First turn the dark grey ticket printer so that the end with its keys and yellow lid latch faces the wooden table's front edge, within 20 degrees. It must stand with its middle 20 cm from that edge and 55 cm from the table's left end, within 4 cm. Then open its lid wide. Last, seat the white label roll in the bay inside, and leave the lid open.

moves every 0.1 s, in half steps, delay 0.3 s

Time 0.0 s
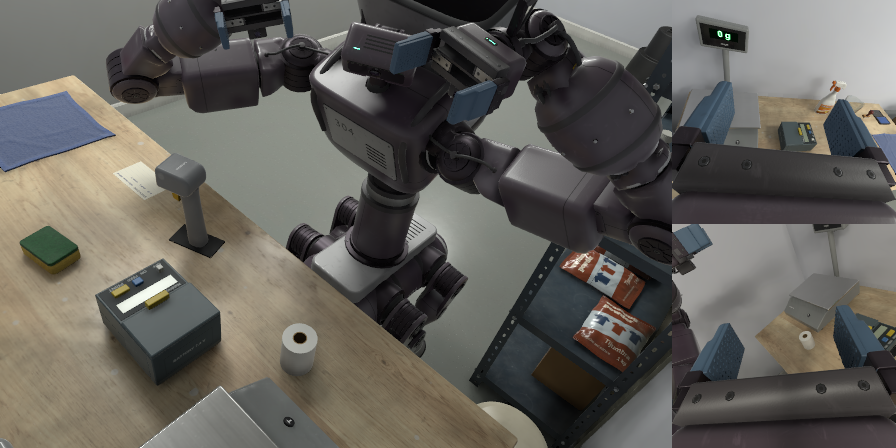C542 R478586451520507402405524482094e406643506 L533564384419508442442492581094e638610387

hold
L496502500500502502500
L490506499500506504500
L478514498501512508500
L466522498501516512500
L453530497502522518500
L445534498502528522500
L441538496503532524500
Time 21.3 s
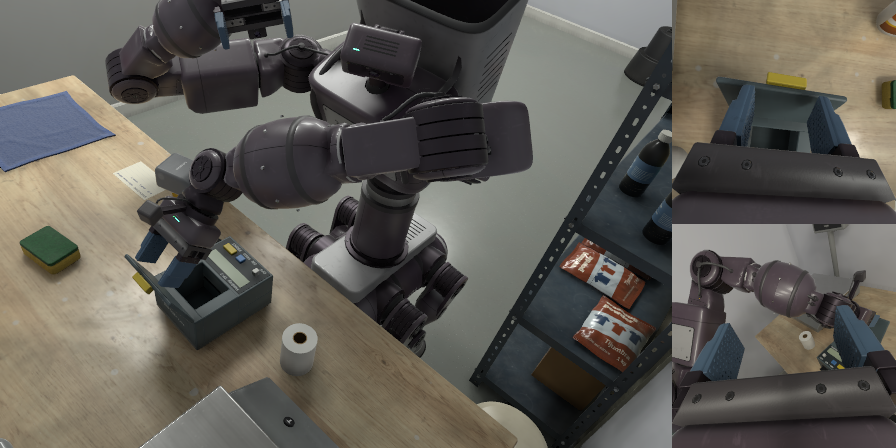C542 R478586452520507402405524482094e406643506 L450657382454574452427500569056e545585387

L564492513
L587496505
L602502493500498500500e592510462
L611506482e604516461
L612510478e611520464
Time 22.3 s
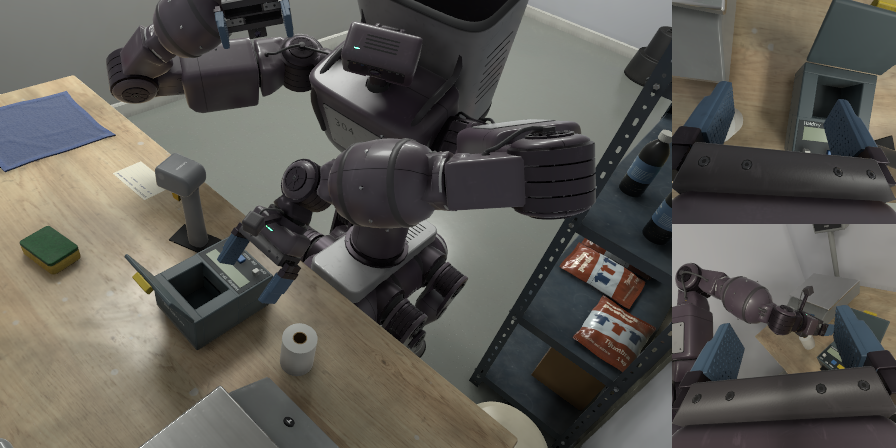C542 R478586452520507402405524482094e406643506 L490660381454574451427500568094e583590375

L576542496500498500500e572534496
L556534496
L536522498
L516510500
hold
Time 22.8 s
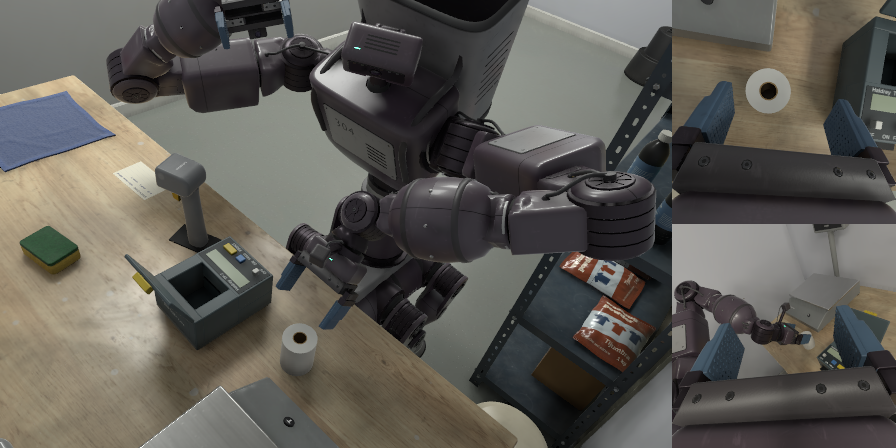C542 R478586451520507402405524482094e406643506 L511671380454574451427500568094e604599373

hold
hold
L500500500
L498504498
L495516492
L489532487
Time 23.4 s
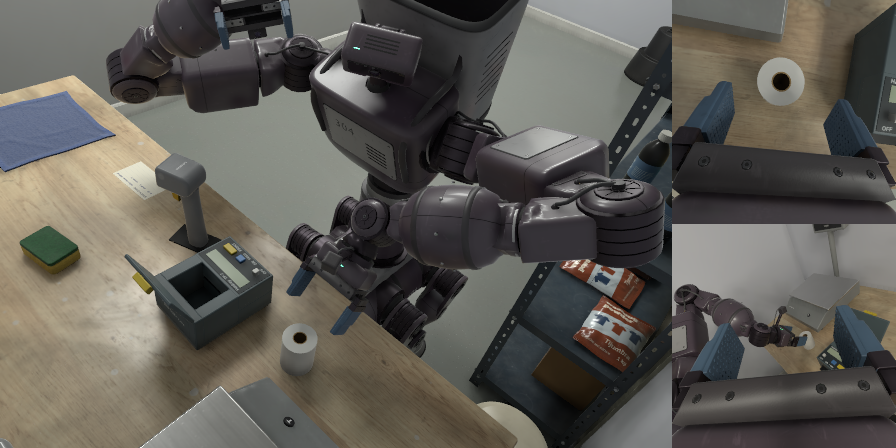C542 R478586451520507402405524482094e406643506 L513672380455574451426500568094e606600373

L484550480
L477560476
L477564474502500500500e464538480
L480556478502500500460e468532483
L486542483500500500460
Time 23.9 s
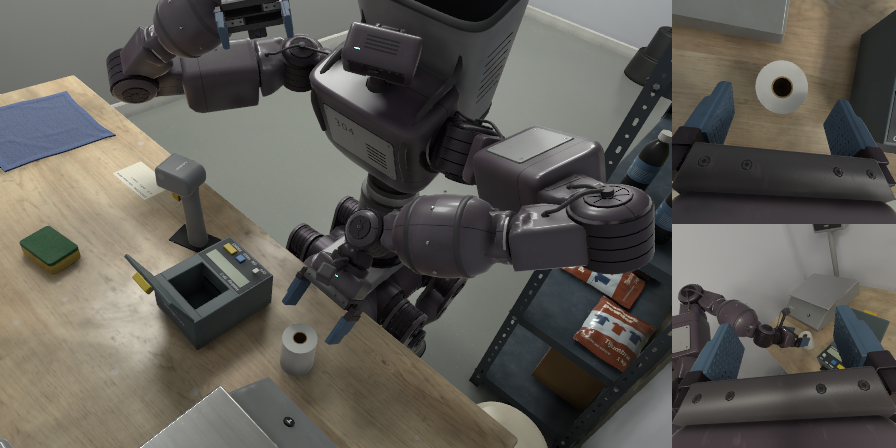C542 R478586452520507402405524482094e406643506 L511680377455574450426500568094e600604370

L491522491500500500460
hold
L500502498
L500502500500500500460
L500500500500500500460
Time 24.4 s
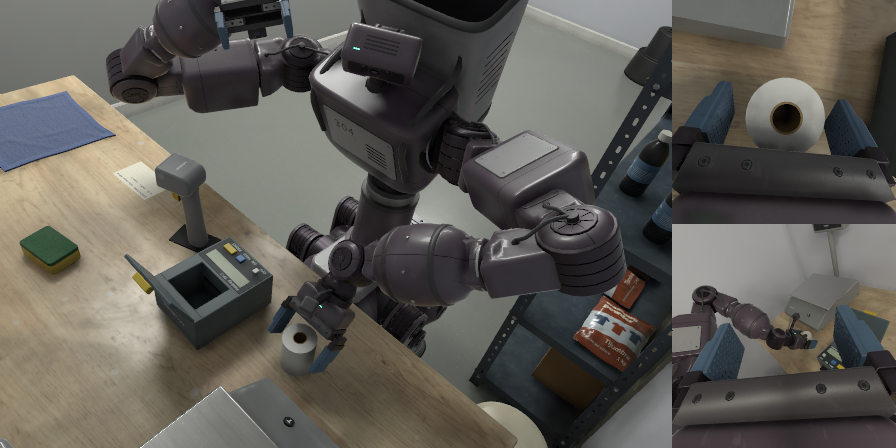C542 R478586452520507402405524482094e406643506 L507690372455575451426500568087e594609368

L500500500500500500490
L500500500500500500490
L500500500500500500490
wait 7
L500494500500502500507
L502488502502502498500
L506478503509506491500
